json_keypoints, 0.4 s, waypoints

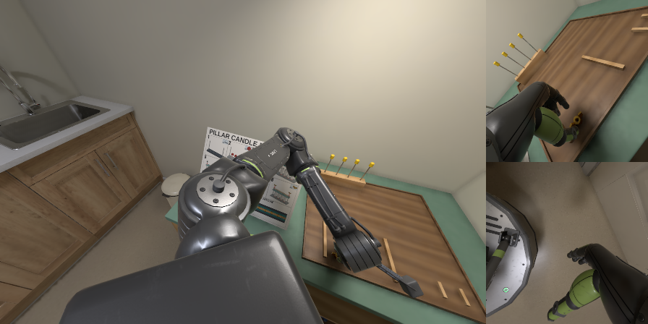R 123 -333 437, -71 23 -67, 61 -28 -74, 96, tips 15 -12 123, 21 106 124, 4 106 125, -13 107 122, -28 104 102. L 403 170 876, 1 -1 -100, -87 -50 0, 22, tips 15 -21 124, 15 -73 125, 6 -44 75, -10 -40 66, -21 -39 60. Base. Head 73 42. Camera 46 80 1427, 22 71 -67, 96 -29 0
{"right": {"points": [208.1, -360.2, 517.1, 87.7, -316.8, 479.9, 158.7, -348.8, 393.9], "thumb": [15.0, -12.1, 123.1], "index": [21.1, 105.7, 124.2], "middle": [4.0, 106.4, 125.3], "ring": [-12.5, 106.7, 121.6], "little": [-28.1, 104.4, 102.2]}, "left": {"points": [402.4, 170.9, 996.2, 384.8, 159.3, 876.2, 421.6, 180.5, 876.2], "thumb": [15.0, -20.8, 124.4], "index": [15.2, -72.9, 125.0], "middle": [6.1, -43.6, 74.6], "ring": [-10.0, -40.4, 66.2], "little": [-21.0, -39.4, 60.0]}, "base": [0.0, 0.0, 0.000], "head": [1.273, 0.730]}

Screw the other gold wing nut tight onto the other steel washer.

{"right": {"points": [207.9, -360.3, 517.0, 87.4, -317.0, 479.8, 158.4, -348.9, 393.8], "thumb": [14.9, -12.0, 123.1], "index": [21.1, 105.6, 124.3], "ring": [-12.6, 106.7, 121.6]}, "left": {"points": [400.5, 174.1, 959.0, 381.8, 163.0, 839.0, 418.9, 183.9, 838.9], "thumb": [15.1, -21.0, 124.4], "index": [15.0, -73.0, 125.1], "middle": [5.7, -43.8, 74.5], "ring": [-10.1, -39.7, 65.6], "little": [-21.1, -39.1, 59.5]}}
